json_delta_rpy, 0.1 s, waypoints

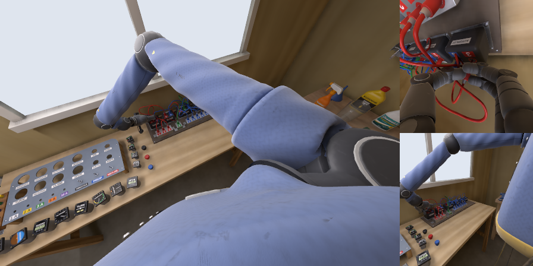R 851 53 106, 57 -48 -66, 42 87 -27, 0, tips 0 -12 160, 15 2 157, -15 14 162. Base. Head -24 57. Camera 123 -29 870, 50 -22 -84, -40 -92 0

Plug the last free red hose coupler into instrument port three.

{"arm": {"position": {"x": -1.8, "y": 0.8, "z": -4.0}, "rotation": {"roll": 1.5, "pitch": 2.1, "yaw": 0.0}, "thumb": {"thumb_x": 0.0, "thumb_y": 10.8, "thumb_z": -7.0}, "index": {"index_x": 0.0, "index_y": -1.6, "index_z": -1.0}, "middle": {"middle_x": 0.0, "middle_y": -13.1, "middle_z": -7.1}}, "head": {"pan": 0.1, "tilt": 0.0}}
